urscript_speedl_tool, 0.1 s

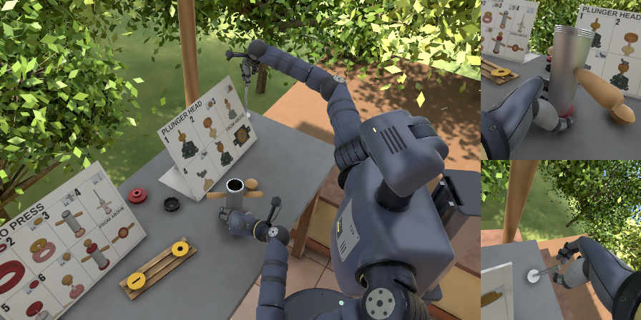R 55 836 1330, 0 100 0, -14 0 99, 25, tips 15 27 124, 24 68 125, 6 65 126, -10 40 66, -22 39 60. L 19 1019 774, -13 64 76, 98 21 0, 64, tips 18 -15 124, 21 -98 125, 1 -90 130, -10 -40 65, -22 -39 59. Base. Camera 1858, 2 70 71, 100 -3 0

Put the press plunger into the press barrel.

speedl(in_tool([-0.004, -0.003, 0.031, 0.00, 0.00, 0.00]), a=5) # right
rq_move(211) # right
set_thumb([0.000, 0.012, 0.000]) # right
set_index([0.000, -0.013, 0.000]) # right
set_middle([0.000, -0.021, 0.000]) # right
set_ring([0.000, 0.000, 0.000]) # right
set_little([0.000, 0.000, 0.000]) # right
speedl(in_tool([0.000, 0.000, 0.000, 0.00, 0.00, 0.00]), a=5) # left
rq_move(123) # left
set_thumb([0.000, 0.000, 0.000]) # left
set_index([0.000, 0.000, 0.000]) # left
set_middle([0.000, 0.000, 0.000]) # left
set_ring([0.000, 0.000, 0.000]) # left
set_little([0.000, 0.000, 0.000]) # left
set_base([0.000, 0.000, 0.00])
